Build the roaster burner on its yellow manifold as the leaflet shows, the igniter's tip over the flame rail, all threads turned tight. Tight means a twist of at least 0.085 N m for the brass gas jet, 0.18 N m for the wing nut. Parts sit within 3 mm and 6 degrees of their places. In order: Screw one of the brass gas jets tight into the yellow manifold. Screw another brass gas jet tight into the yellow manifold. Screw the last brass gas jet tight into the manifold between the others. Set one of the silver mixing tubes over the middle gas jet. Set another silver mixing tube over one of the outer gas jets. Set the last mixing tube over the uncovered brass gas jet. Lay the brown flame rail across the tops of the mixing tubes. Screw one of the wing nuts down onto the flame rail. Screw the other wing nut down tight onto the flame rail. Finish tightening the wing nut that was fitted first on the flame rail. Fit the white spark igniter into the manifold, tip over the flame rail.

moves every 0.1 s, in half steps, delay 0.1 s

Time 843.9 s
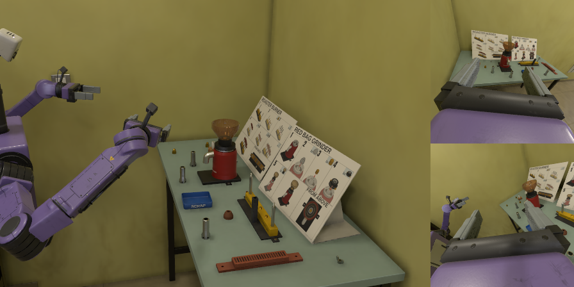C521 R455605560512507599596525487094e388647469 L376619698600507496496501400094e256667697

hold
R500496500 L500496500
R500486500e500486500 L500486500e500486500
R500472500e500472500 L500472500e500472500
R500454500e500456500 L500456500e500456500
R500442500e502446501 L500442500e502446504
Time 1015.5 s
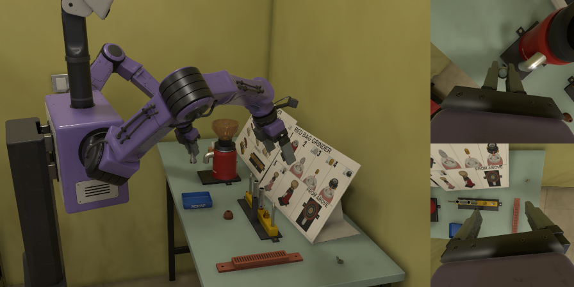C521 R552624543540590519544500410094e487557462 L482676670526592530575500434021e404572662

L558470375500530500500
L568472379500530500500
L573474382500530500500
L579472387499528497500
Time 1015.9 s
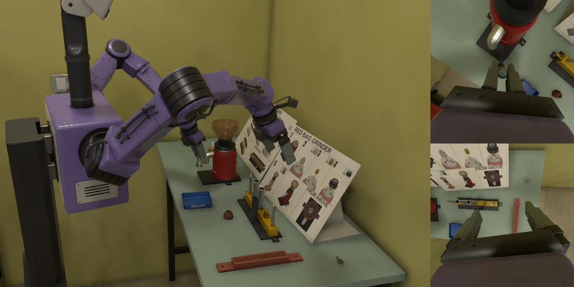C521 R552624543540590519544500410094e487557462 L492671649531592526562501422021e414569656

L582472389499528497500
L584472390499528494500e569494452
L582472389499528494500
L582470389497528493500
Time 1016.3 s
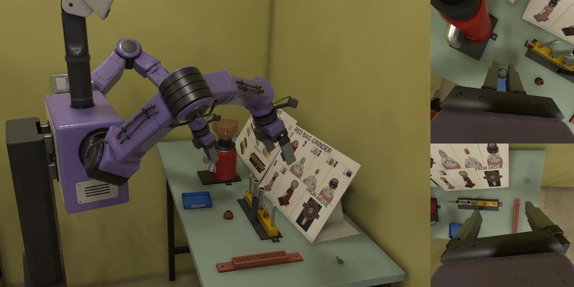C521 R552624543540590519544500410094e487557462 L506667630536591520548500413021e426568648

L584472388495528494500
L585472389495528494500
L587474390495528494500
L586476391497530493500
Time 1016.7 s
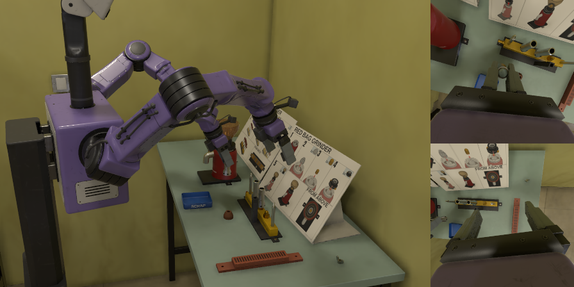C521 R552624543540590519544500410094e487557462 L520662612541591512534497406021e436570640

L587480393499532494500
L589488391501534496500
L591498395501534498500
L590516399503536499500
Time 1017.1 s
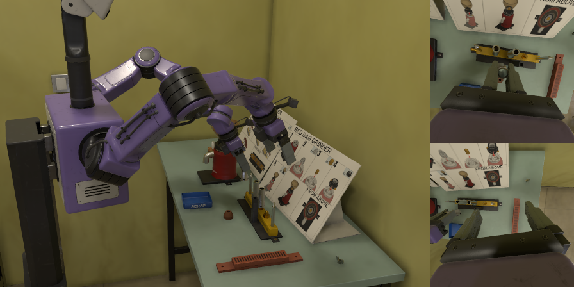C521 R552624543540590519544500410094e487557462 L534659593544590504516497401021e447576630

L586536409504536501500
L568558428504532501500
L548570450504524501500
L528566473503516499500
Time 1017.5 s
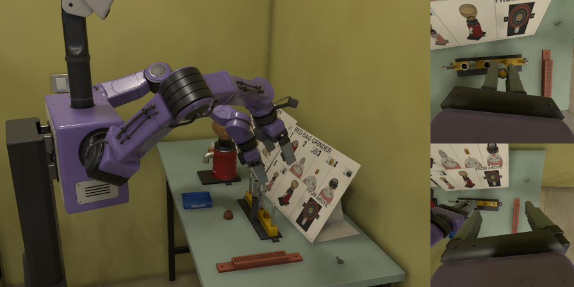C521 R552624543540590520544500410094e487557462 L546664579543590498498499400021e455586620

L512554489503510499500
L506532499500506500500
L501516503
hold
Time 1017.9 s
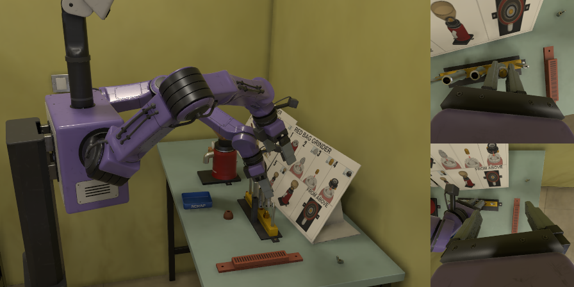C521 R552624543540590520544500410094e487557462 L550675575542591495490500401021e458595615

hold
hold
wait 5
L498508499
L497518498501500498500
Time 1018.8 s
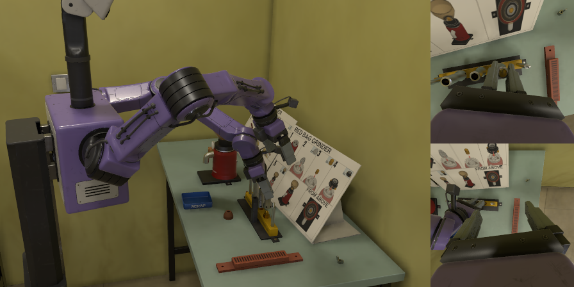C521 R552624543540590520544500410094e487557462 L550675576542591495489500401021e458596616

L497528498
L497530498
L498526499
L498520499
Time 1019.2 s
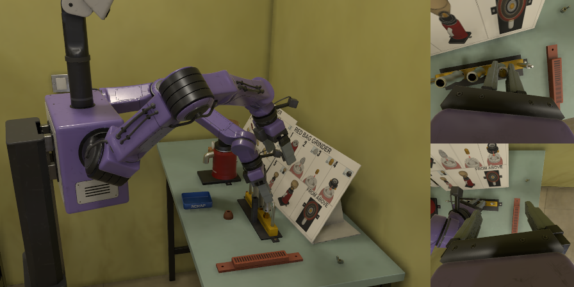C521 R552624543540590520544500410094e487557462 L550679575542590495489500401021e458597615

L500516500
L500512500
L500506500
hold
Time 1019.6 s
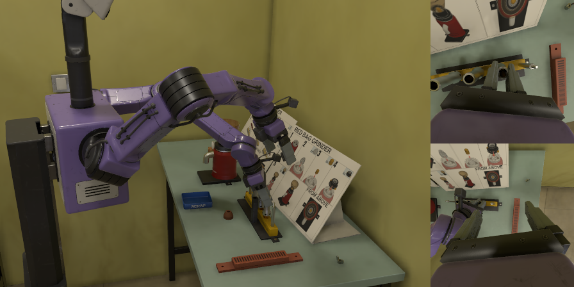C521 R552624543540590520544500410094e487557462 L550682575542590495489500401021e458600615

hold
L500502500502500501513
hold
hold
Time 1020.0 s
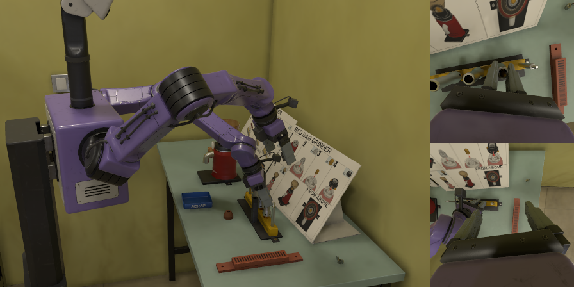C521 R552624543540590520544500410094e487557462 L550682575543590496489500401034e459600614

hold
L497496501
L492484502e497480505
L484470502e492464512
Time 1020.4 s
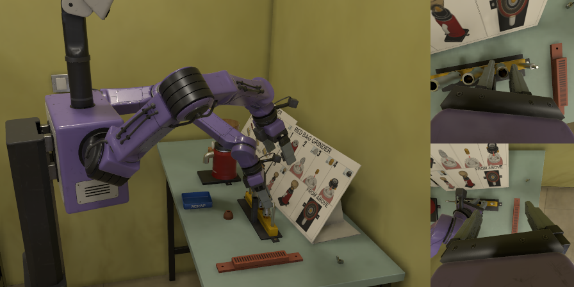C521 R552624543540590520544500410094e487557462 L549682575542591496489501401034e458599615

L479454503e490450515
L474448502e485450522
L476450503e485456522
L480460501e489468517
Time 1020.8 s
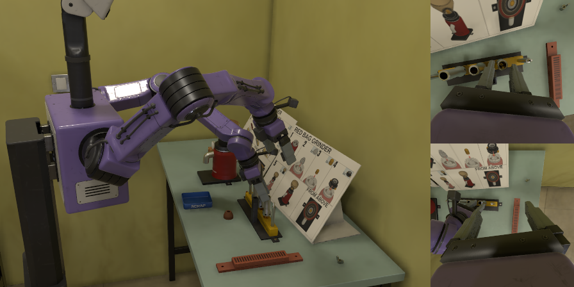C521 R552624543540590520544500410094e487557462 L546675576543590496489501401034e457592617

L489474502e492478509
hold
hold
L500500500
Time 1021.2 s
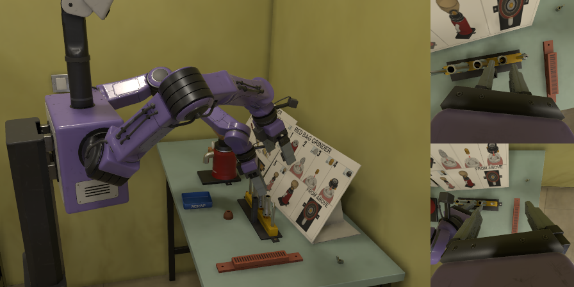C521 R552624543540590520544500410094e487557462 L544671576542591496489501401034e455588619

hold
R498504499500500500468 L498498503
R490526490500502500500 L490488522498496499500
R477552480501506503500 L480474547499490497500
R465584466502510504500 L469458574499484494500
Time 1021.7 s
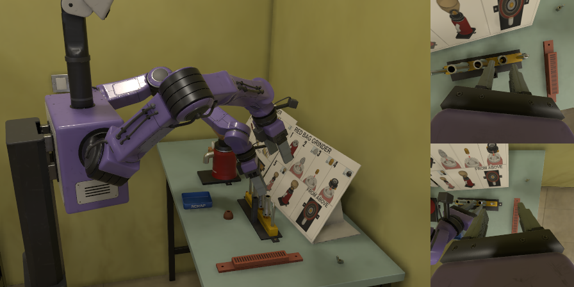C521 R551625542540590520544500410062e487557462 L544670577542590496490501401034e455587619

R457602461502512504500 L461448592499482494500
R451616455502514504500 L456444603499480494500
R449620454499514504500 L455442609499480494500
R450622452499514504500 L455442612499480497500
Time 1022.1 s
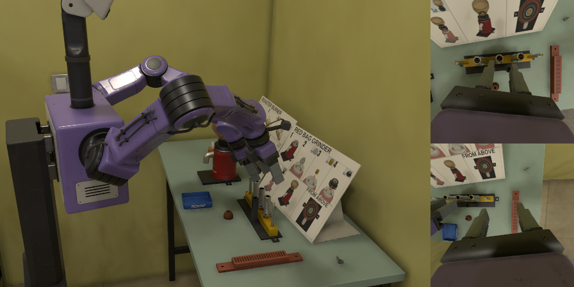C521 R544643535539590518537502407062e487561457 L537661593546589500501500400034e445577633

R452622450499514502500 L457442613500480500500
R452622450499514502500 L457442613500478500500
R453620451498512499500 L455442612500478500500e430464547
R458612455498512499500 L455442612502478501500
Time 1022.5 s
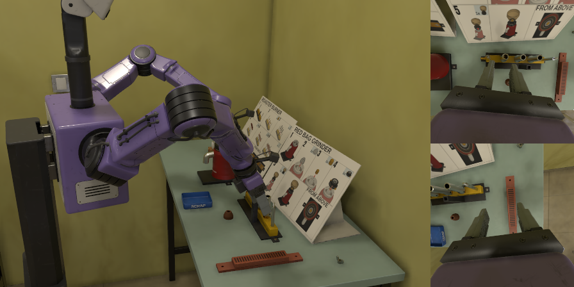C521 R536664527539591514530502404062e491565456 L530652612547588506513499401034e433570644

R465598462497510498500 L455442612502478501500
R481578475497508498500e530532516 L457442613501478503500
R493558486e526528518 L457440613501478503500
R502534494499504497500e517518511 L459440614501478503500
